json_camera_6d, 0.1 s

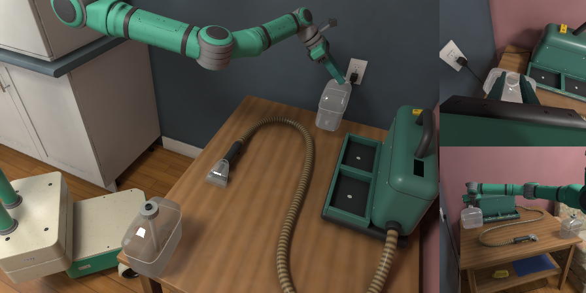R 464 -263 1206, 66 68 32, -28 62 -73, 37. Camera 1535, 1 -76 -65
{"arm": {"position": [0.464, -0.263, 1.206], "rotation": [0.694, -0.396, -0.602, -0.279, 0.622, -0.731], "gripper": 0.037}}

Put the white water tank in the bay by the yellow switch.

{"arm": {"position": [0.463, -0.280, 1.186], "rotation": [0.686, -0.403, -0.606, -0.279, 0.624, -0.731], "gripper": 0.027}}
